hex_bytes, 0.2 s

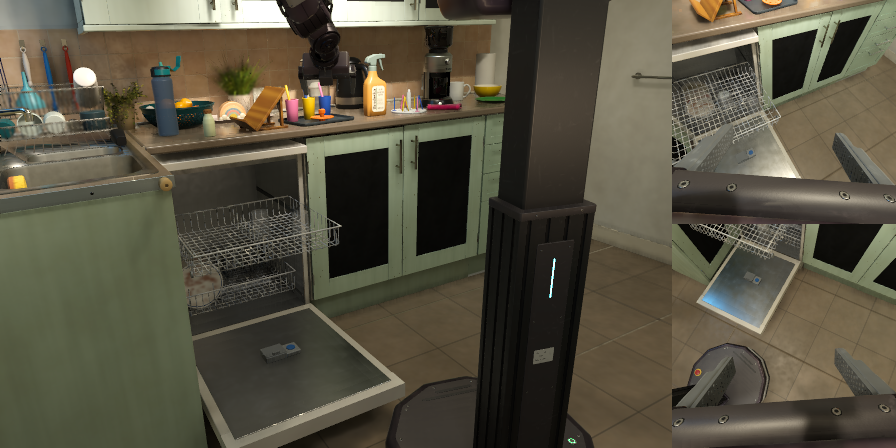R 508 147 1478, -44 86 25, 50 0 86, 110. L -21 110 1380, 5 63 78, 100 0 -6, 110. Base. Camera 1219, -1 33 94, 100 3 0

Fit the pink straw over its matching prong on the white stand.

7FA8037FD8068028030008028077FE8008008000009FC59282A
